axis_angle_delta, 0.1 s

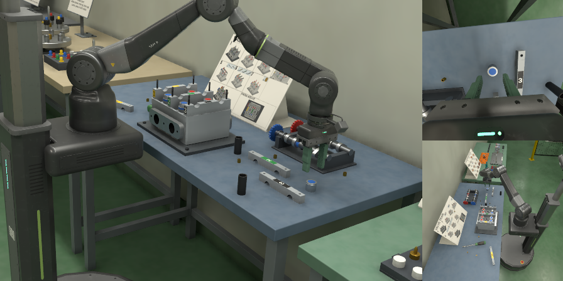R 462 -553 76, 0 0 -100, -100 3 0, 46. Base. Camera -646 -1530 695, 57 74 -36, 81 -59 5

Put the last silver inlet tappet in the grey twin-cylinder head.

position: 0.0 0.0 -2.0; rotation: 0.05 0.06 1.00 0.5
base: 0.0 0.0 0.0
